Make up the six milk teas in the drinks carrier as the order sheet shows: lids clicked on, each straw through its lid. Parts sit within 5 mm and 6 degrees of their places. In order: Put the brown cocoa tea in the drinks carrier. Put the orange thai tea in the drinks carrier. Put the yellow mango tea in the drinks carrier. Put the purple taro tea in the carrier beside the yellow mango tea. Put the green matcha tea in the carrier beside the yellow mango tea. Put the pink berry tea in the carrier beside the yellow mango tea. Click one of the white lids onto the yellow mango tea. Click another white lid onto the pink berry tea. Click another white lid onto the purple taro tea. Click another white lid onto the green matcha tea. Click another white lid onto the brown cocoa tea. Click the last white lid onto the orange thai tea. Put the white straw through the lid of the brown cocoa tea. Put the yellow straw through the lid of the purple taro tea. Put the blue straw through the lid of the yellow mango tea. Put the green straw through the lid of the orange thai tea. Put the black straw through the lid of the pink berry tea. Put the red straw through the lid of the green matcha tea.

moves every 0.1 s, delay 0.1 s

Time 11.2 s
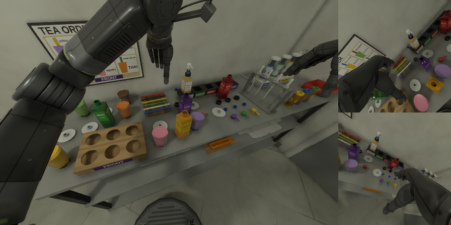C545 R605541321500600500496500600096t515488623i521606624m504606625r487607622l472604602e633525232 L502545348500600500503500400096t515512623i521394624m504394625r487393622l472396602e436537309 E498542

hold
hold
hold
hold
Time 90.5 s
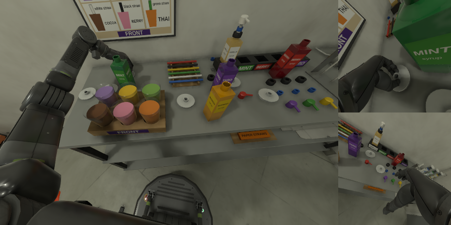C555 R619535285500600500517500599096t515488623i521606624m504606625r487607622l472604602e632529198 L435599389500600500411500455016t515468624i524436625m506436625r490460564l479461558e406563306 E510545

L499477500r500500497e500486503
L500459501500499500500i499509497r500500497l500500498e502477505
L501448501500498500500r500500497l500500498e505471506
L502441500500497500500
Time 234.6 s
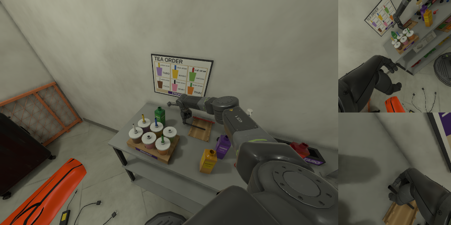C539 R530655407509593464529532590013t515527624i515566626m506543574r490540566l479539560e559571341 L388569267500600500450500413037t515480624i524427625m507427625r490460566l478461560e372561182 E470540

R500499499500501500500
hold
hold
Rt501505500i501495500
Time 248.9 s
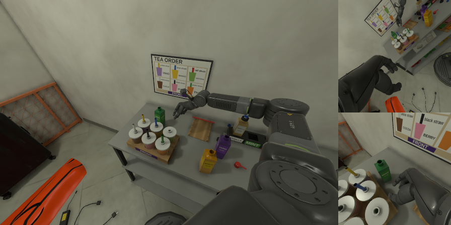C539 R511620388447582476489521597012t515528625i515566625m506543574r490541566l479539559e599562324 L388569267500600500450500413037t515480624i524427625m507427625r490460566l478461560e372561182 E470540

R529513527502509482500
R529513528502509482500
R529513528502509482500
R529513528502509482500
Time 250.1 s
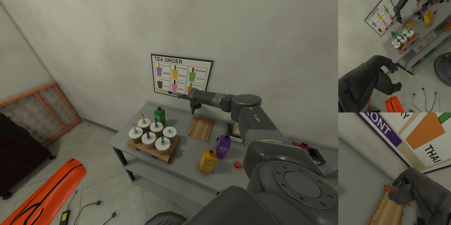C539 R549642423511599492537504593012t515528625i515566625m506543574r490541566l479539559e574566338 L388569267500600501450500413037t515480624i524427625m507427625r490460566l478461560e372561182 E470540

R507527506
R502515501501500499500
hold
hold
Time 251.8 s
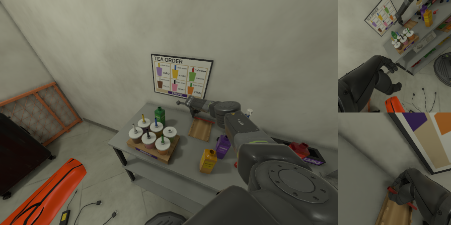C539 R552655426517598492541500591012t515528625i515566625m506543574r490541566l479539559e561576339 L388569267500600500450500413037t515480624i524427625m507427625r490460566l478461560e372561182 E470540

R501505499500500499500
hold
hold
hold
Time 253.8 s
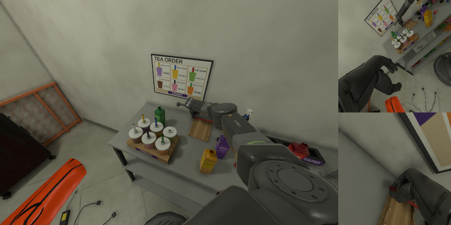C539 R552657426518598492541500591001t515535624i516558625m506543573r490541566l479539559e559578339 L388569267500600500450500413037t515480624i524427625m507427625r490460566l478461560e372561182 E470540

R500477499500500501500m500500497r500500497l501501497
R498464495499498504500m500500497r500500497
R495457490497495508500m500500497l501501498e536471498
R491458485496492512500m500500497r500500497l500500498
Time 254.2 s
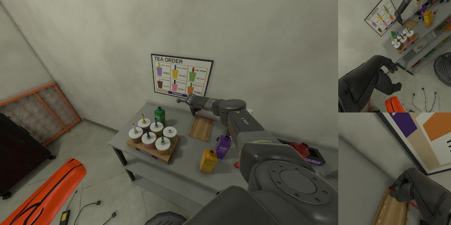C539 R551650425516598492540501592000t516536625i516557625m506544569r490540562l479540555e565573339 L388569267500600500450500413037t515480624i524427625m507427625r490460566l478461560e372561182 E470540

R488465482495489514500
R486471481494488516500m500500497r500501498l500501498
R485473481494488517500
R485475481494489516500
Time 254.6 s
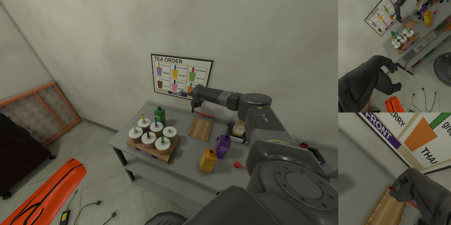C539 R545634418497599486524515596000t516537625i516557625m507544566r490541559l479541553e580564336 L388569267500600500450500413037t515480624i524427625m507427625r490460566l478461560e372561182 E470540

R485475481494489516500m500501499r500501499
R485476481494488516500
R486477482494488517500
R485477481494489517500
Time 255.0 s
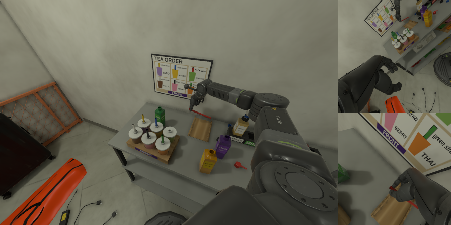C539 R538624410479595476503526597000t516537625i516557625m507545564r490542558l479541552e589561331 L388569267500600500450500413037t515480624i524427625m507427625r490460566l478461560e372561182 E470540

R485477481494489516500
R485477481495488516500
R485477481495488516500
R484477481494489516500
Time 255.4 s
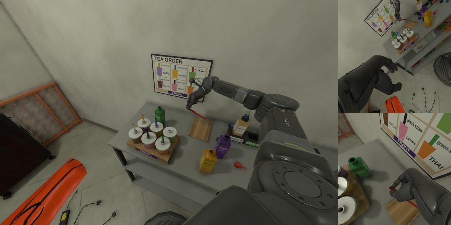C539 R532615402463586464481531593000t516537625i516557625m507545564r490542558l479541552e593561328 L388569267500600500450500413037t515480624i524427625m507427625r490460566l478461560e372561182 E470540

R484478481494489516500
R484478481494488516500
R484478481494488516500
R483478481494488516500
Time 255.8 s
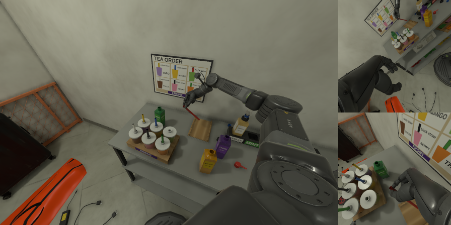C539 R525605394452573451459532586000t516537625i516557625m507545564r490542558l479541552e595561327 L388569267500600500450500413037t515480624i524427625m507427625r490460566l478461560e372561182 E470540

R483478481495489516500e497502503
R483478480495489516500e497501503
R483478480494489516500
R482479481494488515500
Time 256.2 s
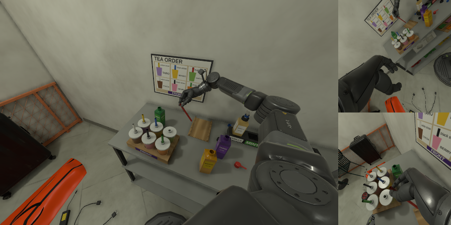C539 R518596385446557438440526575000t516537625i516557625m507545564r490542558l479541552e594562328 L388569267500600500450500413037t515480624i524427625m507427625r490460566l478461560e372561182 E470540

R482479481494488515500
R482479481495488516500
R482480480494489516500
R482480480494489516500
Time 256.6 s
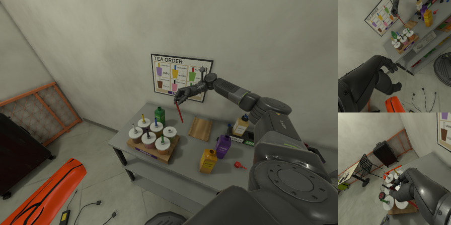C539 R511588378447542426425518564000t516537625i516557625m507545564r490542558l479541552e591565330 L388569267500600500450500413037t515480624i524427625m507427625r490460566l478461560e372561182 E470540

R482482480494488515500e486518504
R484490482495489514500e484524503
R486501484496491512500e485525502
R491511490497494508500e487522500
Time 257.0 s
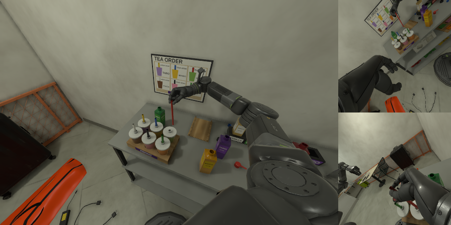C539 R504581370453525415414506550000t516537625i516557625m507545564r490542558l479541552e585572331 L388569267500600500450500413037t515480624i524427625m507427625r490460566l478461560e372561182 E470540

R495518495499497504500e490519499
R499513498e495512498
Re499505499
R501499499500500500500
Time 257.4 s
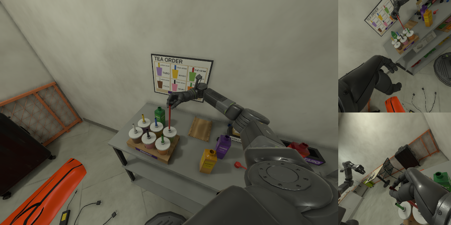C539 R502586367456519412411500545000t516537625i516557625m507545564r490542558l479541552e582579331 L388569267500600500450500413037t515480624i524427625m507427625r490460566l478461560e372561182 E470540

hold
hold
R501502498
R502505496
R502506497e500507497
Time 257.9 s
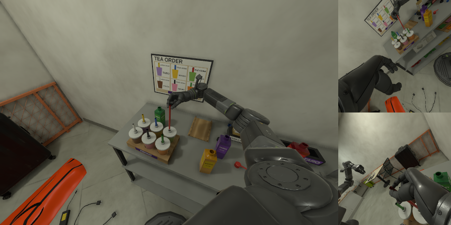C539 R502587367456519412411500545000t516537625i516557625m507545564r490542558l479541552e582580331 L388569267500600500450500413037t515480624i524427625m507427625r490460566l478461560e372561182 E470540

R502505499e498508497
R501505500
R500505499
R500503499
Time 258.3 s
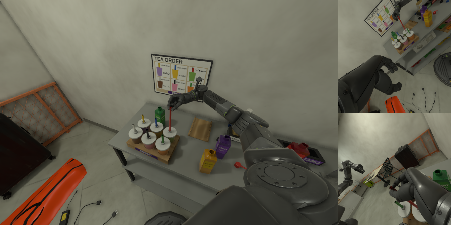C539 R503589366456519413411500545000t516537625i516557625m507545564r490542558l479541552e582582330 L388569267500600500450500413037t515480624i524427625m507427625r490460566l478461560e372561182 E470540

R500501499
hold
hold
R500507500
R499516500
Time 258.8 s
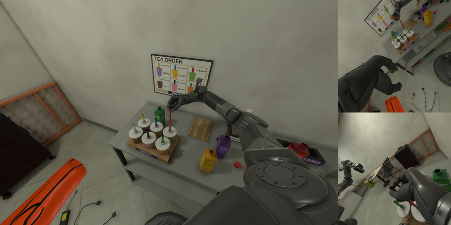C539 R502591366456519412411500545000t516537625i516557625m507545564r490542558l479541552e581583330 L388569267500600500450500413037t515480624i524427625m507427625r490460566l478461560e372561182 E470540

R499525501499500499500
R499528501
R499532501499500499500
R499533500
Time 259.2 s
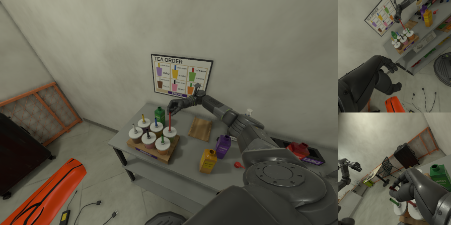C539 R502600367456519412411501545000t516537625i516557625m507545564r490542558l479541552e579586329 L388569267500600500450500413037t515480624i524427625m507427625r490460566l478461560e372561182 E470540

R500533500
R500531500500500500500
R500525500
R500516499
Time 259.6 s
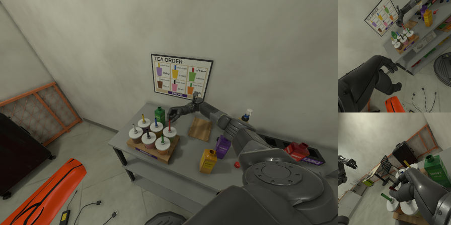C539 R502612367456519412411502545000t516537625i516557625m507545564r490542558l479541552e573591329 L388569267500600500450500413037t515480624i524427625m507427625r490460566l478461560e372561182 E470540

R501510499
R501507499
R501504500
hold
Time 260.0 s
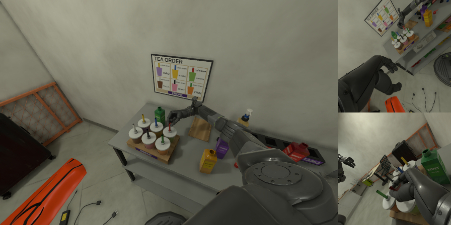C539 R502619367456518412411502545000t516537625i516557625m507545564r490542558l479541552e571593329 L388569267500600500450500413037t515480624i524427625m507427625r490460566l478461560e372561182 E470540

R500499500
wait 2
Rt500504499i500497499
Rt500499500i500499500
Ri500501500
Rt500499500i500502500
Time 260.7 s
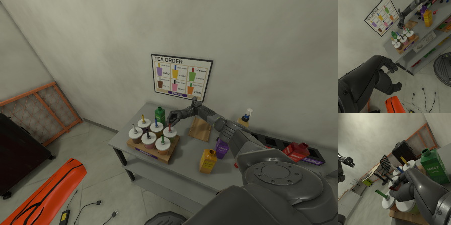C539 R502619367456518412411502545000t515536625i516557626m507545564r490542558l479541552e570593329 L388569267500600500450500413037t515480624i524427625m507427625r490460566l478461560e372561182 E470540

Rt500499500i500503500
Rt500498500i499503500
Rt500493500i499507500m500500502r500500502l500499502
R501498499i499505500m500497504l501498503
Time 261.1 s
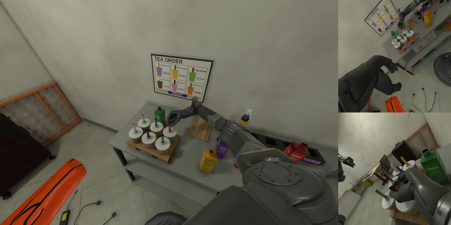C539 R502619367456518412411502545004t515534625i516560626m507545564r490542558l479541552e570593329 L388569267500600500450500413037t515480624i524427625m507427625r490460566l478461560e372561182 E470540

R501490499i500504500m500498505r500497504l501498503e508494501
R500479499m500500503r500497504l501498503
R500467500m500500502
R501459500m500500502r500500502l500500502
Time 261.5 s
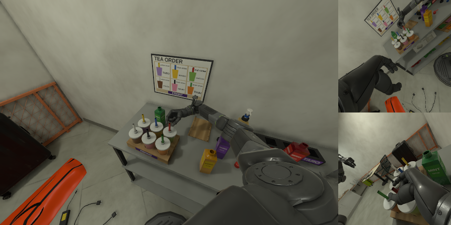C539 R502617367456519412411502545011t515528625i515566626m507543569r490540561l479539555e573591329 L388569267500600500450500413037t515480624i524427625m507427625r490460566l478461560e372561182 E470540

R501452499r500500502
R500447499m500500502l500500501
R500444499m500500502r500501501l500500502e513479503
R501443500m500500502r500501501e510478504
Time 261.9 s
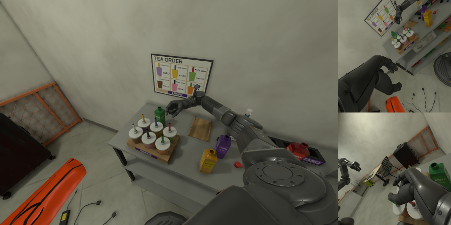C539 R502597367456519412411502545012t515528625i515566626m507543571r490539565l479539558e579585330 L388569267500600500450500413037t515480624i524427625m507427625r490460566l478461560e372561182 E470540

R501445499m499501502e507480504
R500448499e504482504
R500459499
R500470500
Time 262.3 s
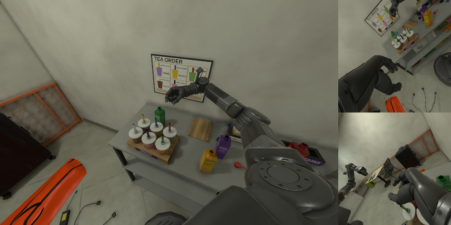C539 R502578367456519412411502545012t515527625i515566626m506543573r490540566l479539559e582577331 L388569267500600500450500413037t515480624i524427625m507427625r490460566l478461560e372561182 E470540

R501484500m500500501
hold
hold
R500500499
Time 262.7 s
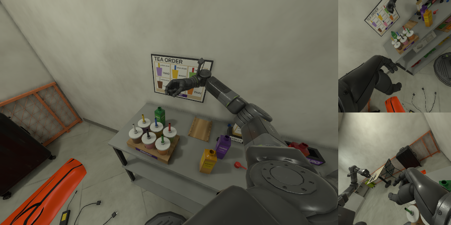C539 R502567367456519412411502545012t515527625i515566626m506543574r490540566l479539559e582575332 L388569267500600500450500413037t515480624i524427625m507427625r490460566l478461560e372561182 E470540

hold
hold
hold
hold
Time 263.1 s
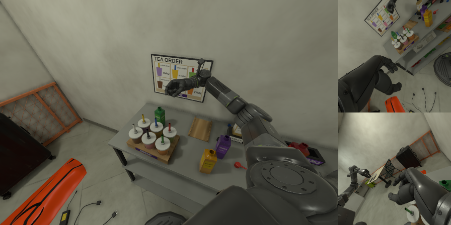C539 R502568367456518412411502545012t515527625i515566626m506543574r490540566l479539559e582575332 L388569267500600500450500413037t515480624i524427625m507427625r490460566l478461560e372561182 E470540

hold
hold
hold
hold
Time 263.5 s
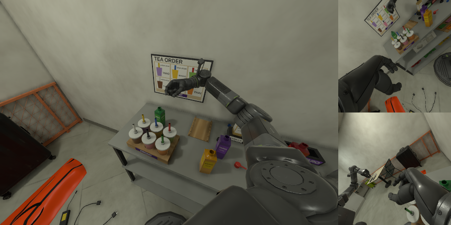C539 R502568367456518412411502545012t515527625i515566626m506543574r490540566l479539559e582575332 L388569267500600500450500413037t515480624i524427625m507427625r490460566l478461560e372561182 E470540

hold
hold
hold
hold
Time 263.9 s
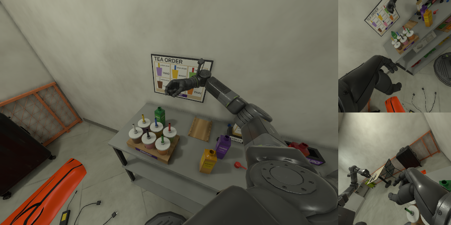C539 R502568367456518412411502545012t515527625i515566626m506543574r490540566l479539559e582575332 L388569267500600500450500413037t515480624i524427625m507427625r490460566l478461560e372561182 E470540

done
